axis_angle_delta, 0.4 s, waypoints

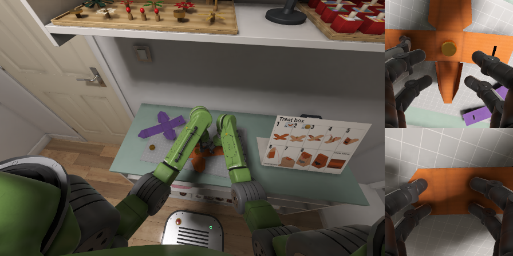R 521 -85 821, 0 0 -100, -26 96 0, 51, tips 19 -33 147, 18 34 147, -18 33 146, -18 -32 146. L 474 35 916, 8 2 -100, -26 96 0, 55, tips 18 35 147, 18 -36 146, -18 -30 146, -18 29 147. Base. Camera 105 11 1579, 58 9 -81, 15 -99 0

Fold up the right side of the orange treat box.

right position: -0.1 0.0 -0.4; rotation: -0.80 0.59 -0.04 0.2; gripper: 5.0; thumb: 0.0 0.1 0.0; index: 0.0 -0.1 0.0; middle: 0.0 0.0 0.0; ring: 0.0 -0.1 -0.1
left position: -6.5 -1.8 -3.3; rotation: 0.28 -0.96 0.00 8.0; gripper: 6.1; thumb: 0.0 0.3 0.0; index: 0.0 -0.3 0.0; middle: 0.0 -0.9 0.0; ring: 0.0 0.8 0.0
base: 0.0 0.0 0.0
